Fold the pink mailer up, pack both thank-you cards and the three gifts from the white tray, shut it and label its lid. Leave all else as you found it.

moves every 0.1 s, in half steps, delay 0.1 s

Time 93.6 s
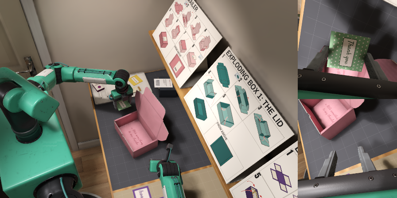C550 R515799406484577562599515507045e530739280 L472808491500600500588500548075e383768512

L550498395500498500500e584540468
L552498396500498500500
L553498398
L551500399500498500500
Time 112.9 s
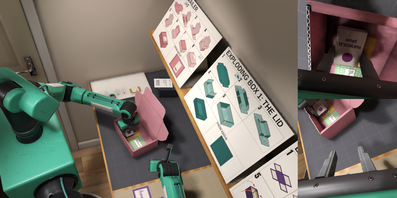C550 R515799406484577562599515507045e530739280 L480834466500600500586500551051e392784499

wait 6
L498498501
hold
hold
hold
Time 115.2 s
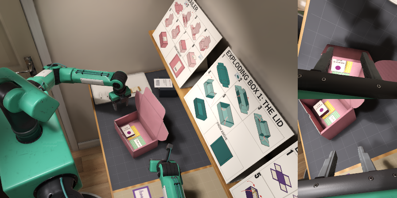C550 R515799406484577562599515507045e530739280 L465809499500600500586500551058e372763515

L454522597
L455526595
L455528595
L455528595
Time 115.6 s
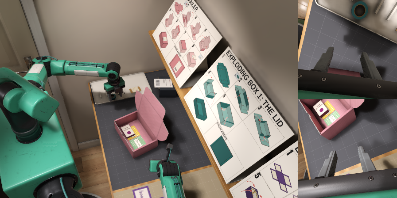C550 R515799406484577562599515507045e530739280 L456814519500600499585500552058e361755517

L459526589
L473516556
hold
hold
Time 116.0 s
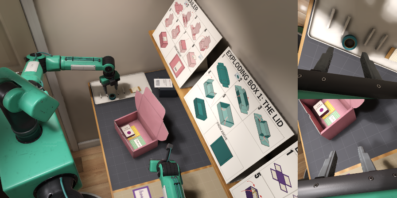C550 R515799406484577562599515507045e530739280 L449819534500600499585500552058e358752517

hold
hold
L499498498
hold
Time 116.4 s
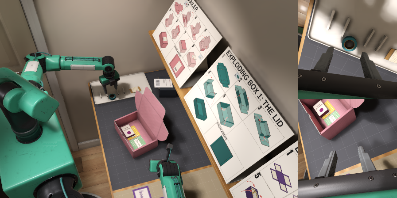C550 R515799406484577562599515507045e530739280 L449819534500600500585500552058e358752517

L501498496
L501498496
hold
hold
L502528499500500500496
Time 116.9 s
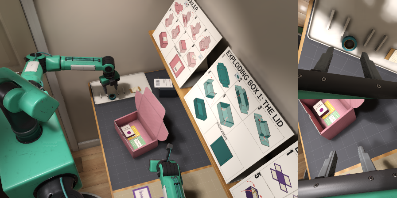C550 R515799406484577562599515507045e530739280 L449819534500600500585500552058e358752517

L504556501500502500500
L504562499
L502548499
L499538498
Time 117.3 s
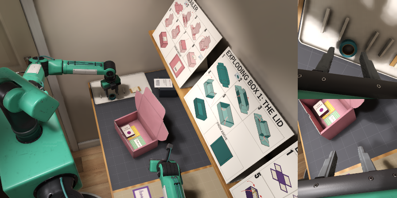C550 R515799406484577562599515507045e530739280 L450831534500600499586500551054e360758515

L499530498
L499516498
L499504498500500500484
hold
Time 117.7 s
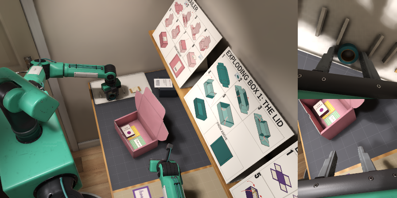C550 R515799406484577562599515507045e530739280 L450835534500600500586500551048e361760514

L499498498
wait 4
L497462499
L499426498
L501404497e494458519
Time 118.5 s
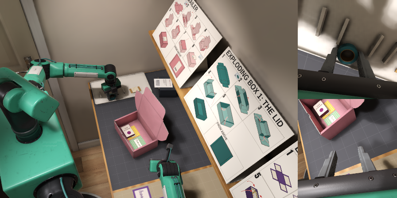C550 R515799406484577562599515507045e530739280 L450831534500600500586500551041e360757516

L502408489
L509416471
L520428448
L531452425
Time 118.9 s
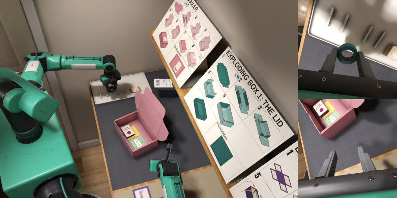C550 R515799406484577562599515507045e530739280 L452813531500600500586500551041e360751518

L539474407
L542492398
L542496398
L542500398
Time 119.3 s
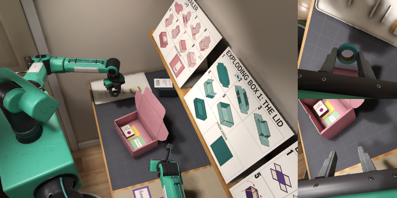C550 R515799406484577562599515507045e530739280 L460808512500600500586500551041e368759516

L540498399
L542498396500502500500
L542498398e572544475
L542498398e575542471
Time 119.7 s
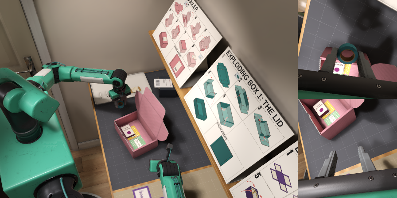C550 R515799406484577562599515507045e530739280 L469808491500600500586500551041e381769512

L540500399e575540467
L540500397e578542462
L541500400e579540459
L539512406e573538455
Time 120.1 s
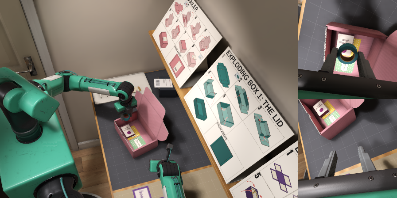C550 R515799406484577562599515507045e530739280 L478808470500600500586500551041e397777505

L534528416
L522554443
L510576473
L499588492
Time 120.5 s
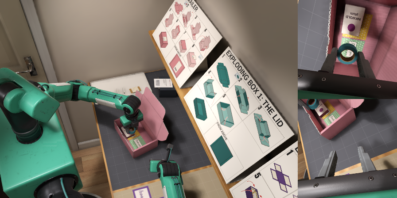C550 R515799406484577562599515507045e530739280 L485816455500600500586500551041e404784497

L496586499
L496568501e487512492
L498546501
L498524501
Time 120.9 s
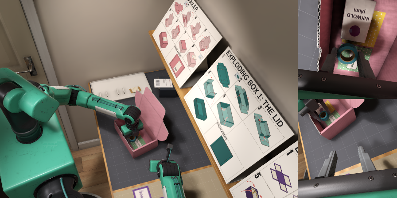C550 R515799406484577562599515507045e530739280 L485832455500600500586500551041e401787494

L497508499500500500510
hold
hold
hold
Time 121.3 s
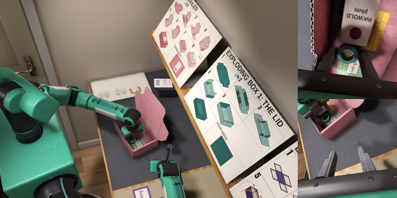C550 R515799406484577562599515507045e530739280 L485835455500600500586500551051e400787494

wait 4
L496498501
hold
hold
hold
L500460500
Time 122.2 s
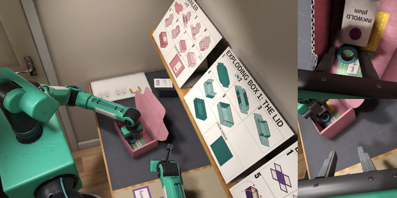C550 R515799406484577562599515507045e530739280 L484835455500600500586500551051e400787494

L500422500
L498402501
L495406504500502500500e522472520
L487416528500510500500
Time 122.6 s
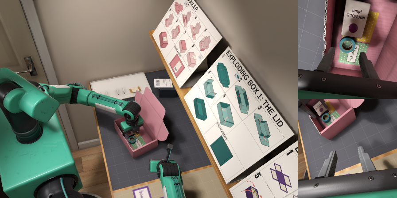C550 R515799406484577562599515507045e530739280 L484817455500600500587500550051e403783497

L478432557500522500503e485446552
L465460580500532500500e456440562
L458484598500538500500e435438561
L455496605500542500500
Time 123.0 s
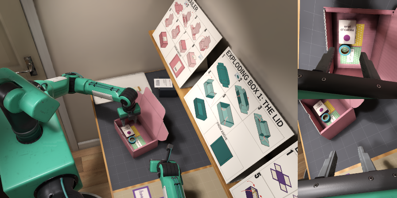C550 R515799406484577562599515507045e530739280 L478808471500600500595500531054e395772509

L455498607500542500500
L460500608500544500500
L467504609501546502503
L480506611501550502500
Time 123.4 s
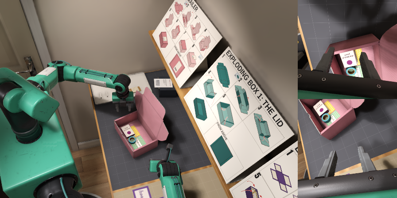C550 R515799406484577562599515507045e530739280 L470808493500600500600500500057e380760517

L490508610500554500500
L505512611500560500500
L517516608500562500500
L531520604502564499500
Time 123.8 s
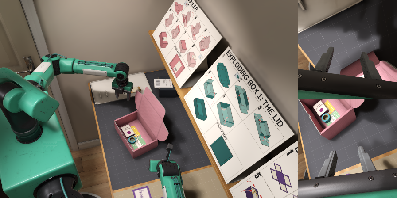C550 R515799406484577562599515507045e530739280 L471811517500600499591500459057e377754519

L538520601502566499500
L544522599500566500500
L548522598500566500500
L549524595502566499500
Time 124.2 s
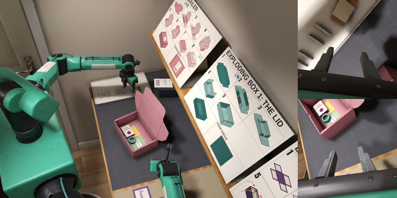C550 R515799406484577562599515507045e530739280 L479816539500600499563499423057e388755519

L544522588502562499500
L528512556502540499500
L511502519
hold
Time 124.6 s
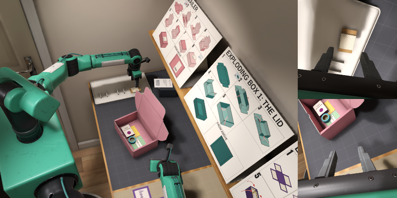C550 R515799406484577562599515507045e530739280 L486819551500600499538499408057e398754518

hold
hold
hold
L503500497
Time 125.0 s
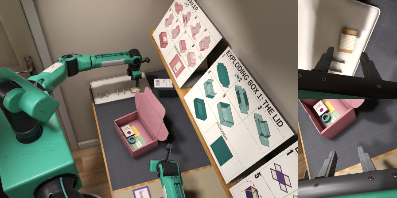C550 R515799406484577562599515507045e530739280 L486819551500600500538500408057e398755518

hold
hold
hold
L501534497
L502572499e524522485
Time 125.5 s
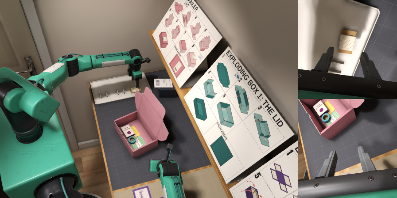C550 R515799406484577562599515507045e530739280 L486820551500600500538500408057e399755517

L501582497
L500560500
L499532496
L497508499502500499482
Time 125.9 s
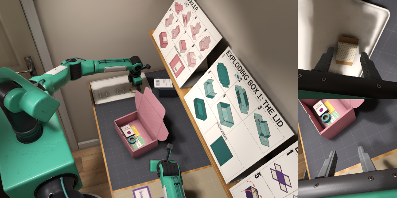C550 R515799406484577562599515507045e530739280 L487835551500600500538500408057e403760515

hold
L499498498
L499500498
hold
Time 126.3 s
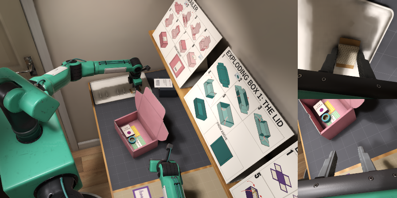C550 R515799406484577562599515507045e530739280 L487835551500600500538500408041e402760515

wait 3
L499462498
L499424496
L497402497
L492406490
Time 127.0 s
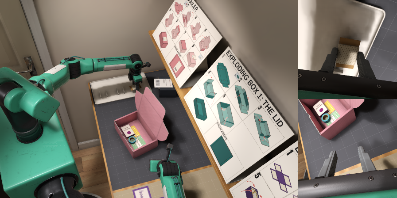C550 R515799406484577562599515507045e530739280 L486824551500600500538500408041e399756517

L485414471
L477426449498498501500
L462452424498496501500e449484512
L454476408500494500500e444490509
